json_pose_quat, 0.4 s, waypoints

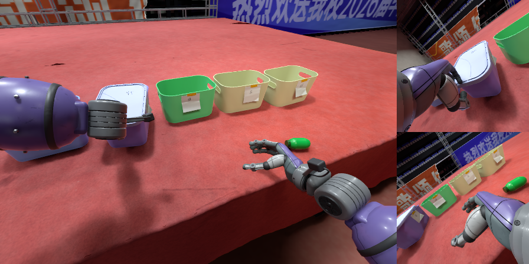R 571 -45 98, 16 91 -39, 98 -17 0, 80, tips 15 -1 124, 21 94 125, 4 94 125, -13 95 122. L 539 368 142, 26 27 -93, -64 -67 -37, 12, tips 17 -28 106, 17 -66 108, 6 -43 74, -10 -41 66. Camera 183 20 477, 76 19 -63, 24 -97 0
{"right": {"position": [0.571, -0.045, 0.098], "rotation": [0.355, -0.639, -0.536, -0.422], "gripper": 0.080, "thumb": [0.015, -0.001, 0.124], "index": [0.021, 0.094, 0.125], "middle": [0.004, 0.094, 0.125], "ring": [-0.013, 0.095, 0.122]}, "left": {"position": [0.539, 0.368, 0.142], "rotation": [0.176, -0.911, 0.365, -0.071], "gripper": 0.012, "thumb": [0.017, -0.028, 0.106], "index": [0.017, -0.066, 0.108], "middle": [0.006, -0.043, 0.074], "ring": [-0.010, -0.041, 0.066]}}

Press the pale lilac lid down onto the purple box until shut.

{"right": {"rotation": [0.353, -0.639, -0.538, -0.421]}}
